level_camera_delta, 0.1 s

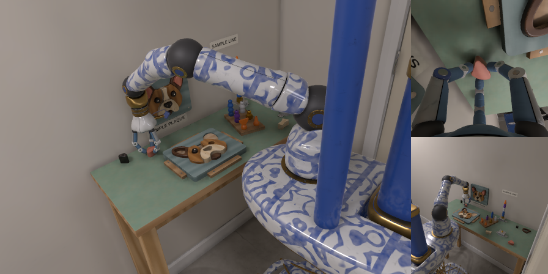R -284 595 928, 0 100 -1, -13 -1 -99, 29, tips 0 -22 147, 21 12 147, -19 11 147. Base. Camera 622, -6 52 85, 99 12 0

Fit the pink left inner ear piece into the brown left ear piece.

R500499500500501500484t500507497i491495495m508495496
